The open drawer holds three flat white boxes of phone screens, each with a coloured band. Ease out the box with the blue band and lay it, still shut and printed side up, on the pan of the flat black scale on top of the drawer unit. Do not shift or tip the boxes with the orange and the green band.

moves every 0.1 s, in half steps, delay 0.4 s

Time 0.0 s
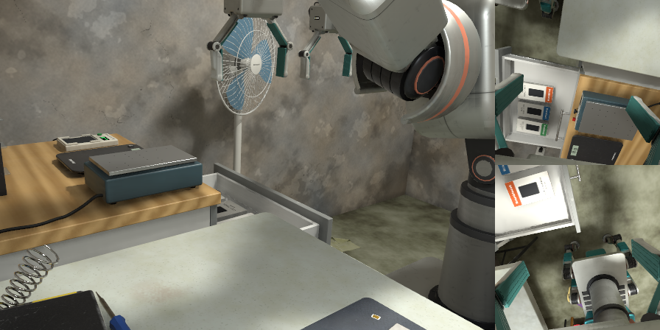C518 R553536561500600500581500559144e630476595 L502528480500600500419500441144e511461396

hold
R518500499 L502512512507504499500
R544502499 L504532532519508495497
R580500497 L504552552531514494500
R613498495 L503564566541518491500
R628498495 L502572577547522492500
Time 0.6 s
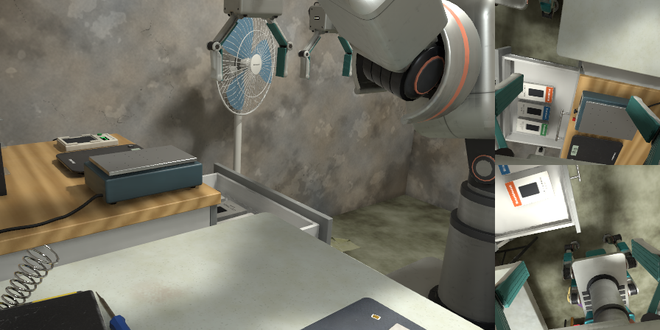C518 R553536561500600500581500559144e630476595 L502528480500600500419500441144e511461396

R630498494 L504576584550522491496
R613500494 L507580596548526494500e429676505
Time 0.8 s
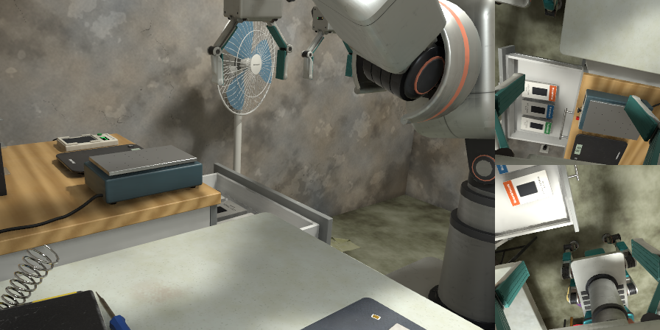C518 R556536561500600500581500559144e631476596 L503531482501600505418504443141e510463395

R591500495 L511586609544532499500e433660530
R562502496 L513586618537534505497
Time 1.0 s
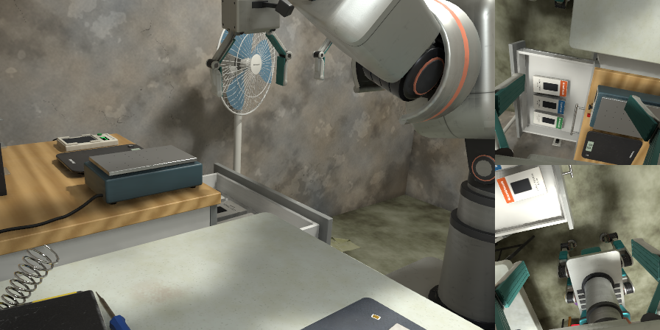C518 R565536561499600500581500559144e637476600 L503536487504599515415511448141e504472393

L514582621531536509500e431682591
R515500500 L514576621523536512497e438690617
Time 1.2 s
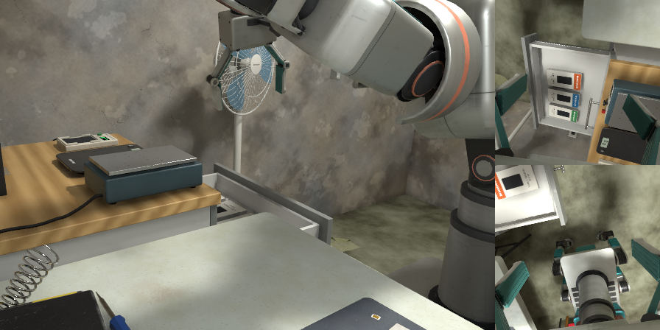C518 R575536560499600500581501559144e645475604 L503541493508596528413520455137e499485391

R504500500 L513568623513538516500e446680649
L516562626503540523500
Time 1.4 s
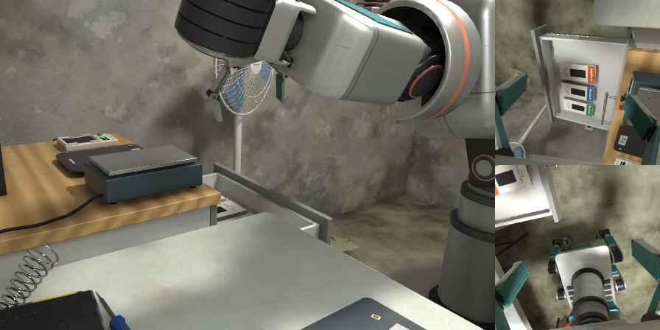C518 R581536560499600500581501559144e651475607 L503548501511592538410525465135e493498392

R502500501 L517556629493540527500
L517550629485540531496
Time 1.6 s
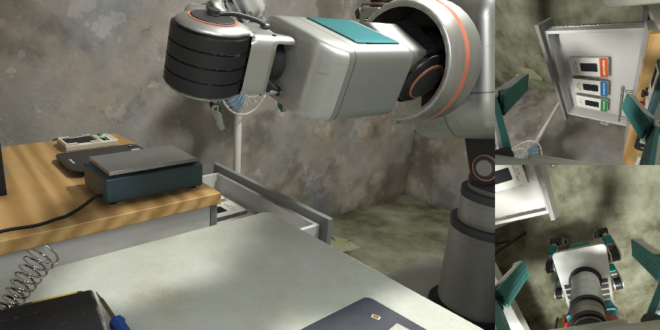C518 R584536560499600500581501559144e653476608 L504554510513589544407526476131e487511398

L516546622479540530500
L515542613474538530500
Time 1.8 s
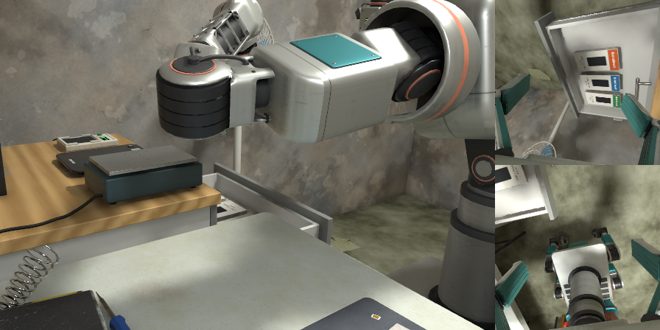C518 R584536560500600500581500559144e654476608 L505560519514588546404523486131e483526408

L512540605471538529500
L507536596467536527495
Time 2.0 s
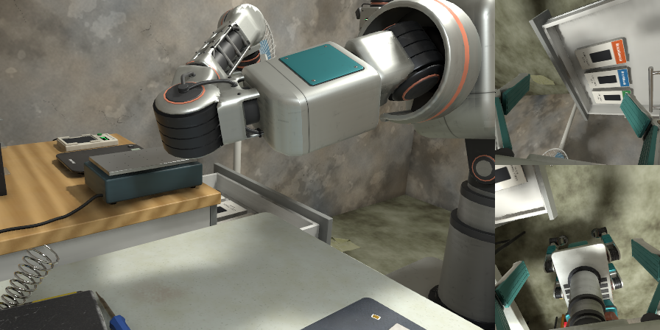C518 R584536560500600500581500559144e653475608 L506564529513589543401516496128e480537422

L505534591465536526500
L505532587465534526500e535474654
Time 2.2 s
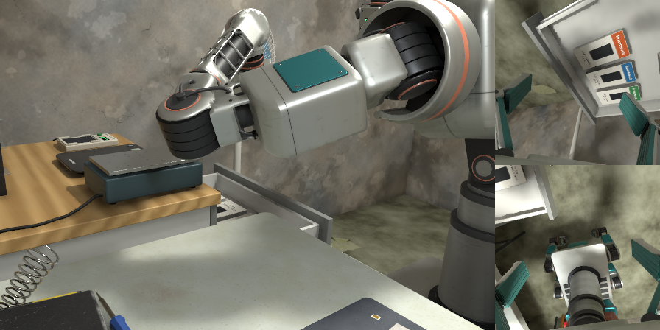C518 R584536560500600500581500559144e653475608 L507567536512592538401511504127e478542438

L502532583466534525500
L498532582466536525496
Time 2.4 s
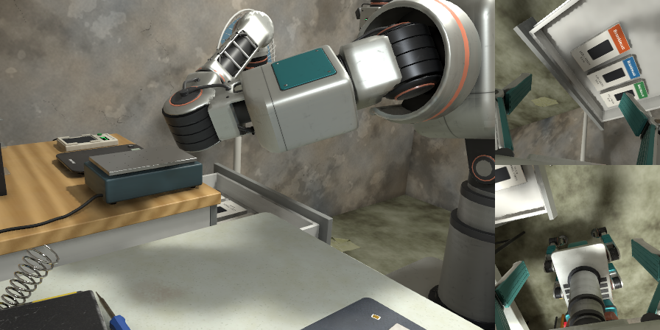C518 R585536560500600500581500559144e653475608 L509571547508596528401503516124e478543453

L493534579465536522500
L489536578465536522500e557458622
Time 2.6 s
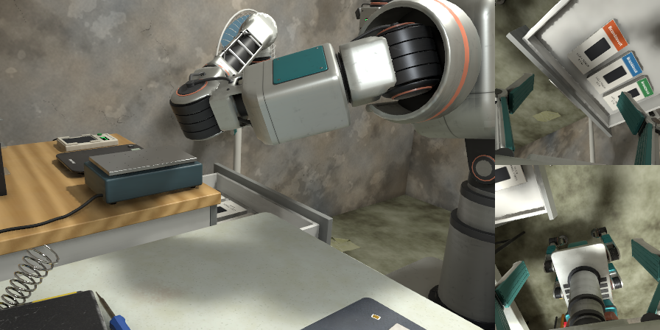C518 R585536560500600500581500559144e653475608 L509573554503598518403499525122e480541465

L482542575465536520500e561456613
L474546572467538521496e571470606
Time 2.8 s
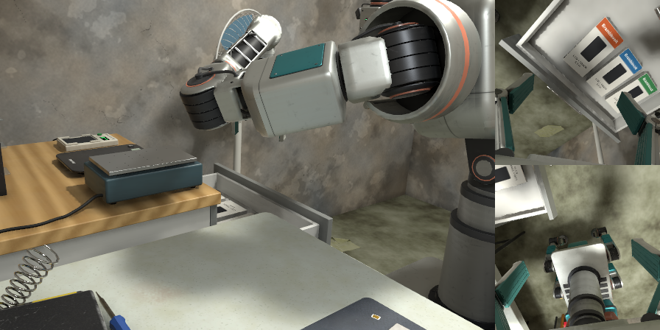C518 R585536560500600500581500559144e653475608 L510576560499600509406496534119e483539477

L466552570468540519500e580488599
L461558568471542518500e587504593
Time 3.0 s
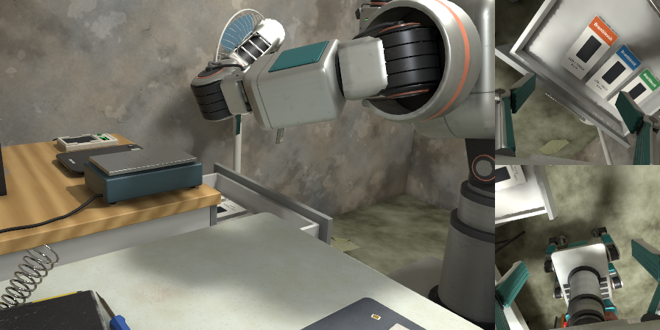C518 R585536560500600500581500559144e653475608 L509578566493600499410494544118e487537487

L451568566473542517500e588522580
L443572558479542515496e585534566
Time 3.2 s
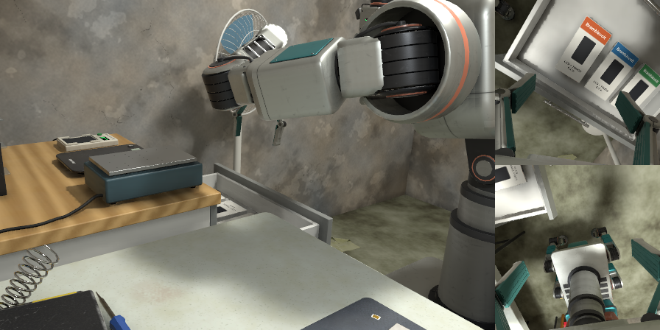C518 R585536560500600500581500559144e653476608 L508581572488599491415495553115e491533497

L444570546481538514500e576538552
L451558534486532512500
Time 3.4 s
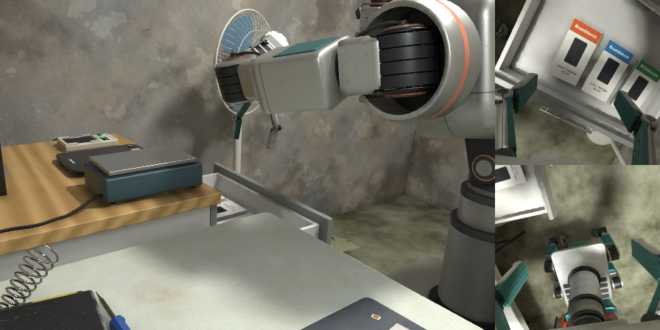C518 R585536560500600500581500559144e653475608 L506585578482597484421496562114e497531505

L468540519
hold
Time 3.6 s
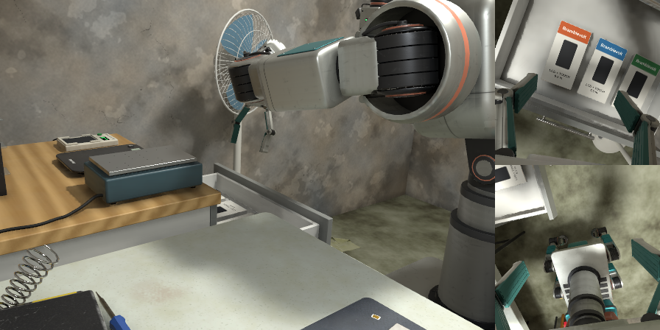C518 R585536560500600500581500559144e653475608 L502590583476595479429498570111e504532512

hold
L496506500
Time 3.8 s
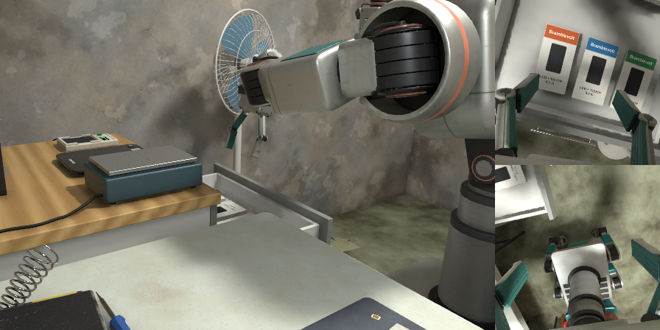C518 R585536560500600500581500559144e653475608 L498595587471593476436500577110e511535517

hold
hold
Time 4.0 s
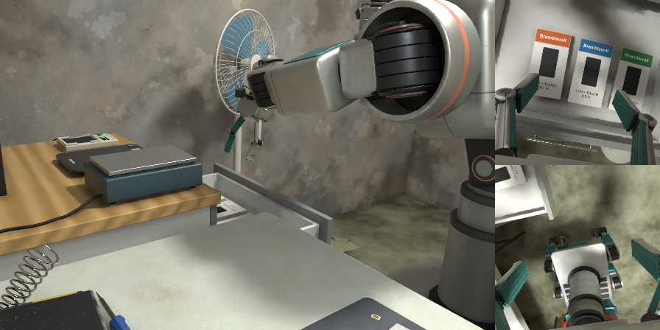C518 R585536560500600500581500559144e653476608 L496598588468591476441501581110e515536520

hold
R501504498 L501506498
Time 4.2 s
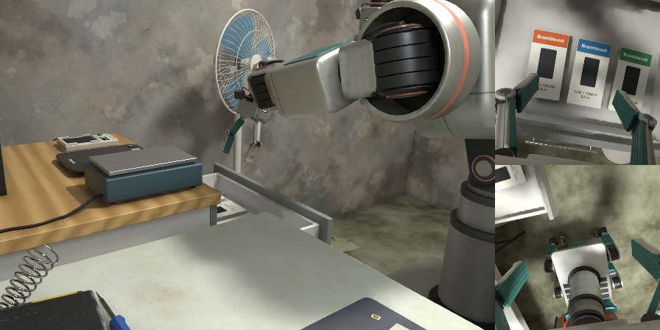C518 R585536560500600500581500559144e654476608 L495599588467591476442500581110e516537520

R502518501498500499500e497514507 L502524496498500499500e496530500
R502540501e491534516 L502550494497500497500e485562500
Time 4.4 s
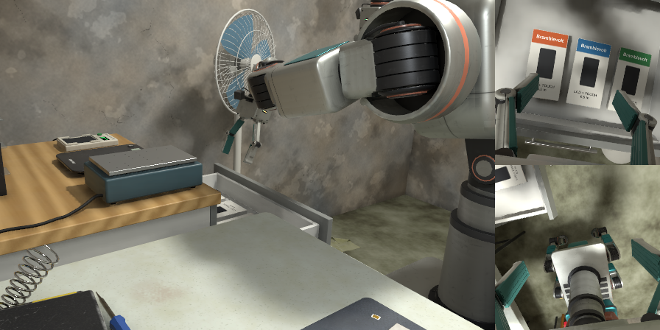C518 R585536560500600500581500559144e654476608 L495599588467591476442500581110e515537520

R498562504497500497500e485552524 L502574494e475586503
R498574504e479562528 L501584498496500498500e466590503
R497568501e479560530 L500572500e455578505
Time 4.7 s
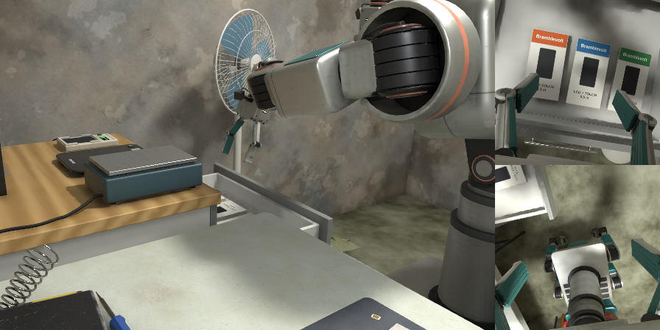C518 R585536560500600500581500559144e654476608 L495599588467591476442500581110e515537520

R502558496500500500500e479556528 L499554502e443558506
R502538496501500503500e480548526 L497530503501500503500e430532507
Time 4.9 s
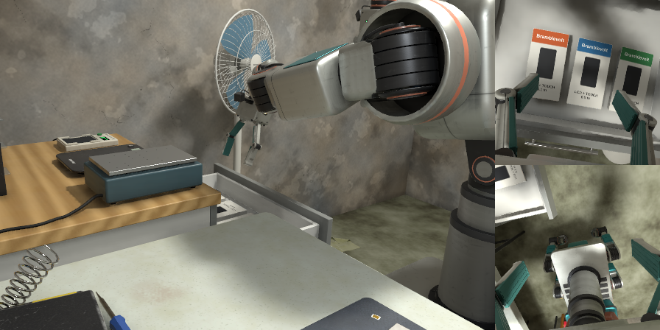C518 R585538559500600499581500559144e653477609 L495602588467591476442500581110e515540520

R502518496503500503500e487526514 L496508505504500502500e441500506
L497494503
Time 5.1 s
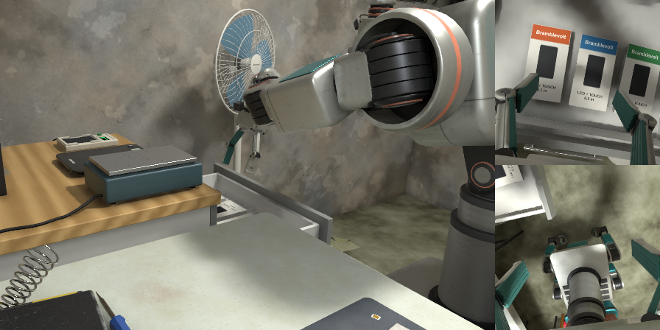C518 R584544560501600499581500559144e652482611 L495609588468591475442502581110e512548520

R503496497
hold
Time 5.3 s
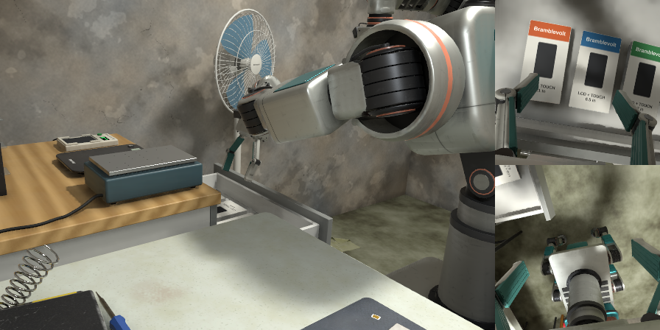C518 R585549560501600499581500559144e650486613 L495613588468591475442502581110e509553520

L501508498
hold
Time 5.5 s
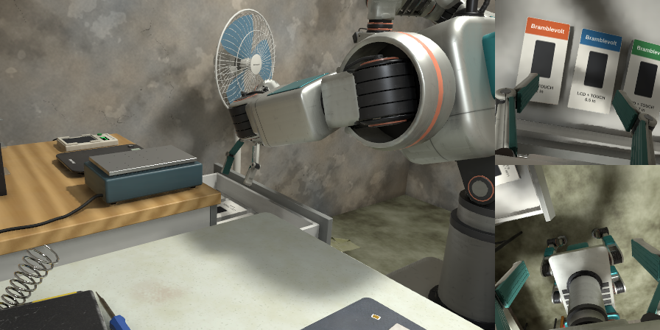C518 R585552560501600499581500559144e648490615 L495616588467591476442501581110e503555521

hold
L481522503
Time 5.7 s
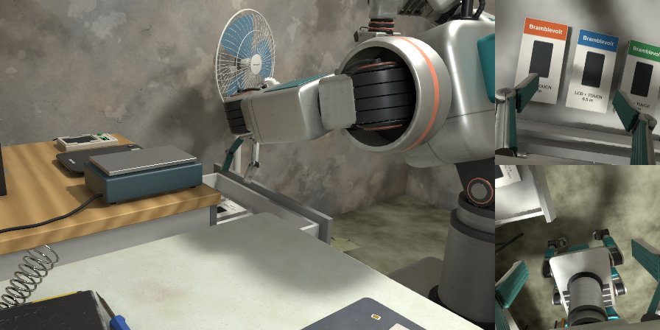C518 R585551560500600500581500559144e649489615 L495614588466591477442499581110e501553521

L464552509
L444582513
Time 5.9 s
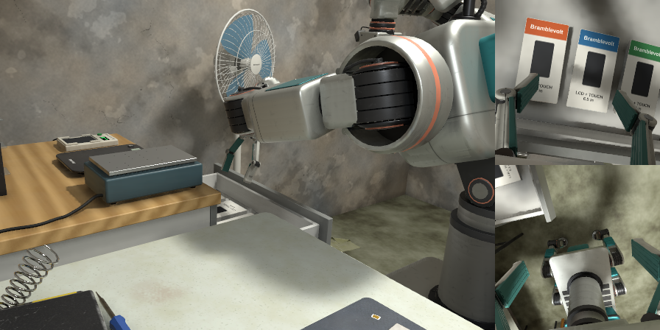C518 R585551559500600500581500559144e648490615 L495614588467591477442500581110e501553521

L439588516
L442580515
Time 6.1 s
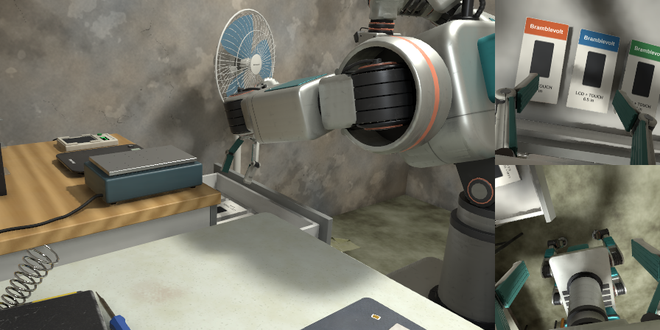C518 R585551559500600500581500559144e649490615 L495614588467591477442500581110e501553521

L451566514501502503500
L466546509
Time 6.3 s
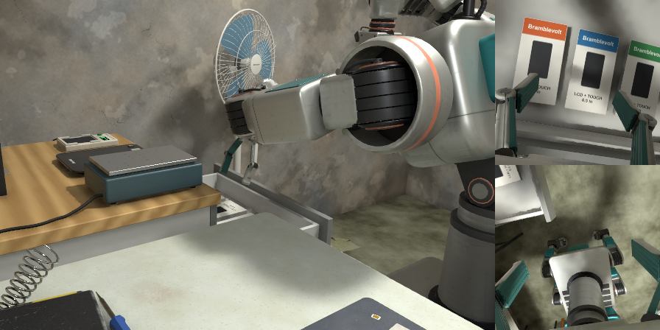C518 R585551559500600500581500559144e649490615 L493617589467591476442500581110e502555521

L480526507
hold
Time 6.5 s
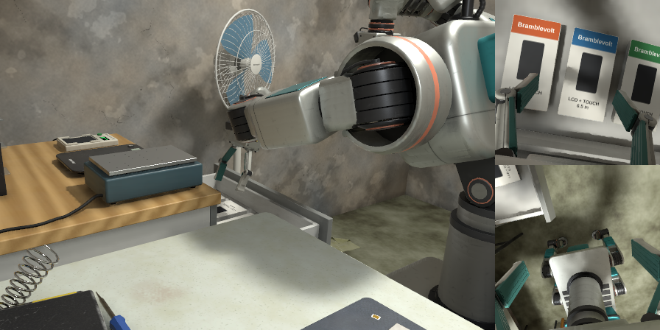C518 R585551559500600500581500559144e648490615 L488623590468591476441501581110e505558522

hold
hold
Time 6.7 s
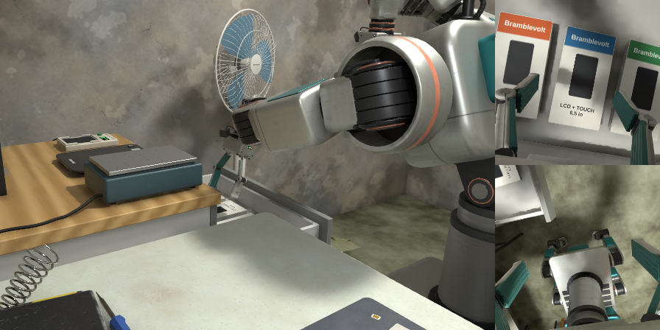C518 R585551559500600500581500559144e648490615 L484629591468591475441501581110e507560523

hold
L493516497
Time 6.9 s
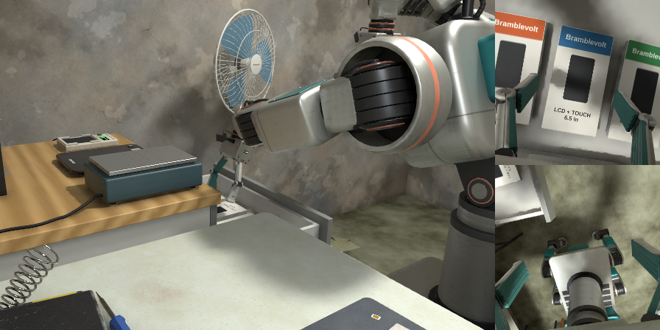C518 R585551559500600500581500559144e648490615 L482632591467591475442501581110e509560524

L484534491
L479548487500498500500
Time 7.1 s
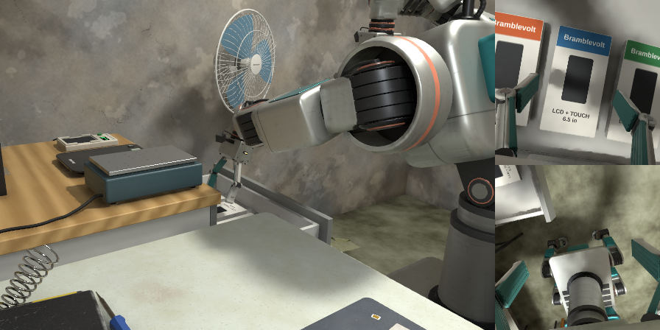C518 R585551559500600500581500559144e648490615 L482632591467591476442500581110e509560524

L479554487
L485550489
